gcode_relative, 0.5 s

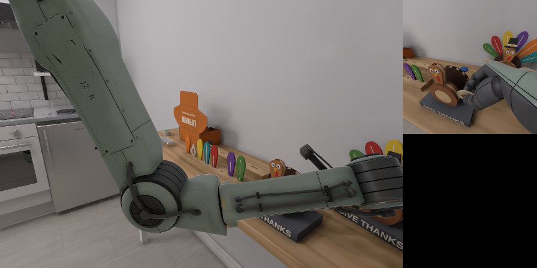R 510 -277 103, 15 58 -80, 98 -17 7, 3, tips 20 44 149, 31 67 150, 8 66 150, -13 52 68. Base. Camera -39 -408 429, 71 64 -28, 67 -74 0

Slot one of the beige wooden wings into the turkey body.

G91 G1 X0.0 Y0.0 Z0.0 A0.0 B0.0 C0.0 S11.2
M100 (thumb) -0.2 -6.5 0.4
M100 (index) 0.1 5.4 0.2
M100 (middle) 0.1 6.5 0.3
M100 (ring) 0.0 -0.9 1.5
